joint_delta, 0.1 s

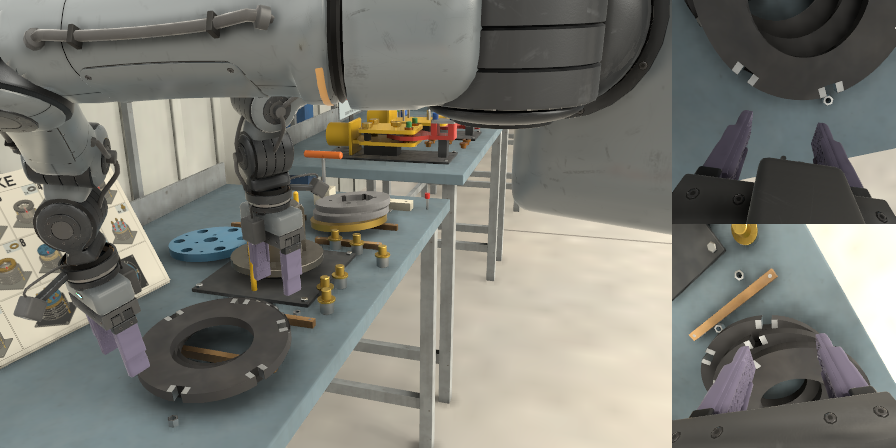R joints 95 5 -120 74 -66 8 77, 546 -61 121, 5 -8 -100, -99 12 -6, 64. L joints 91 30 -118 74 -54 15 40, 582 200 98, 3 -20 -98, -99 13 -6, 64. Torso joints 488. Base. Camera -125 611 523, 60 -74 -32, -78 -62 -3

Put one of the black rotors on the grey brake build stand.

R500500500502499495502500 L482501500491519496495500
